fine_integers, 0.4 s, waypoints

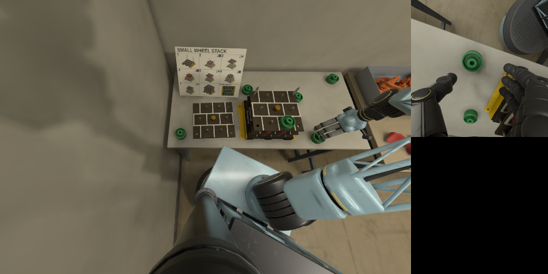R 564 -260 137, 0 2 -100, -67 74 1, 100, tips 0 -62 176, 30 60 178, 0 61 178, -30 60 178. Base. Camera -12 227 867, 29 15 -94, 45 -89 0
56442,-25991,13652,-11270,29256,253,10017,0,-6249,17597,3034,6010,17835,0,6098,17833,-3034,5993,17812,0,0,0

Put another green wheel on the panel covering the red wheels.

57199,-28382,8033,-9553,29865,136,10061,0,-6361,17587,3034,6027,17848,0,6063,17835,-3034,6027,17811,-5,-1,0
